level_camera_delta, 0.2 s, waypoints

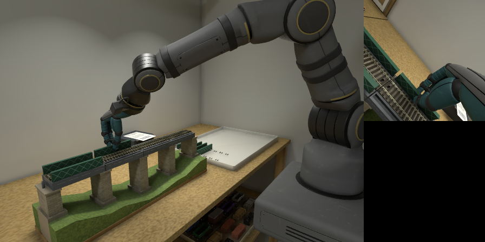R -176 183 535, -7 100 7, -81 -9 58, 3, tips 13 31 105, 18 47 105, 3 46 105. Base. Camera 1181, 0 23 97, 100 1 0

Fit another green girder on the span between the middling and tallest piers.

R500500500500500500503t500499500i500502500m500503500 B500500500
